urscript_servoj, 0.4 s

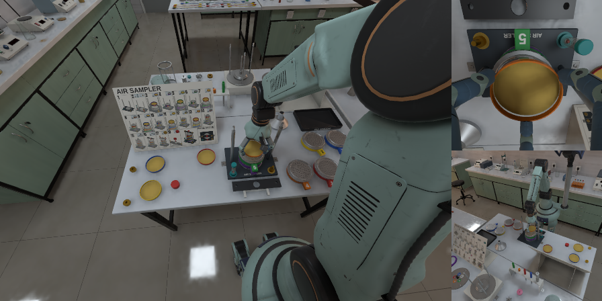R joints 0 11 119 1 42 -53, 391 7 144, 0 2 -100, 60 80 1, 83, tips 0 -50 146, 43 24 147, -43 24 147. Torso joints 271. Base. Head -12 56. Camera 43 195 679, 55 -12 -83, -21 -98 0
servoj([-0.0079, 0.1929, 2.0770, 0.0219, 0.7292, -0.9337])
rq_move(106)
set_thumb([0.000, -0.050, 0.146])
set_index([0.043, 0.024, 0.147])
set_middle([-0.043, 0.024, 0.147])
set_torso([0.271])
set_base([0.000, 0.000, 0.0000])
set_head([-0.2102, 0.9764])

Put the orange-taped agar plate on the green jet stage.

servoj([0.0041, 0.2332, 2.0600, 0.0124, 0.6972, -0.9439])
rq_move(133)
set_thumb([0.000, -0.039, 0.145])
set_index([0.028, 0.016, 0.144])
set_middle([-0.028, 0.016, 0.144])
